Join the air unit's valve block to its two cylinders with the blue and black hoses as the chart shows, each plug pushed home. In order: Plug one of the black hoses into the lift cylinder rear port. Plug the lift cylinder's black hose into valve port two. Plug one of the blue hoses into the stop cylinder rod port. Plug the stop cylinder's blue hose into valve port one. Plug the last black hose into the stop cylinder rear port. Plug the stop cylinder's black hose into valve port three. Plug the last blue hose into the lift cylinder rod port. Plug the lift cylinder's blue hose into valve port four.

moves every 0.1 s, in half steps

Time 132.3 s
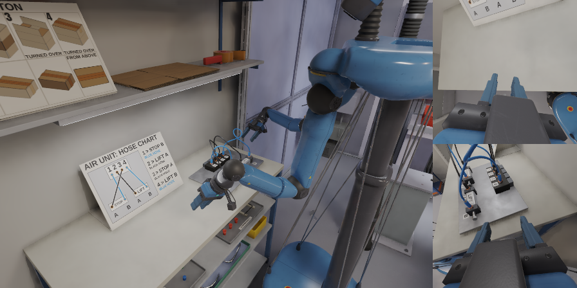C527 R547677627439558445433499574065e628640593 L478663446443581515570538560032e577653464

R533474531503498497500
R516484515
hold
hold
hold
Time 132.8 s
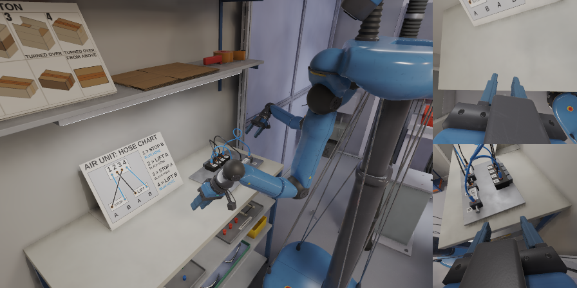C527 R551673631440559446432499573065e629639595 L478663446443581515570538560032e577653464

hold
hold
hold
hold
hold
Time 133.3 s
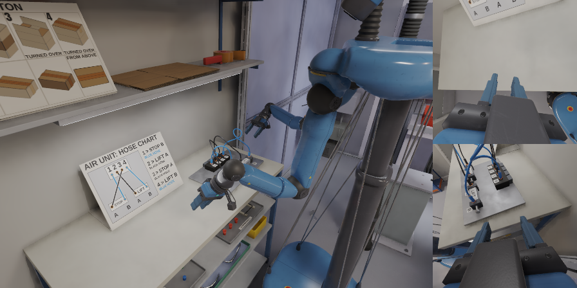C527 R551673631440559446432499573065e629639595 L478663446443581515570538560032e577653464

hold
hold
hold
hold
hold
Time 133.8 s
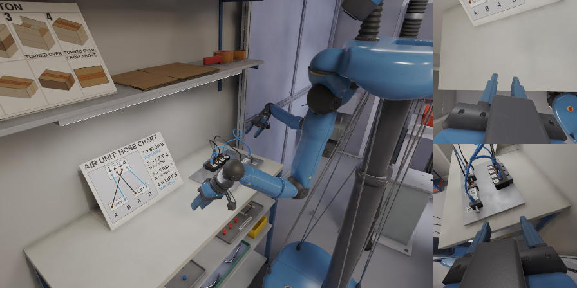C527 R551673631440559446432499573065e629639595 L478663446443581515570538560032e577653464

done
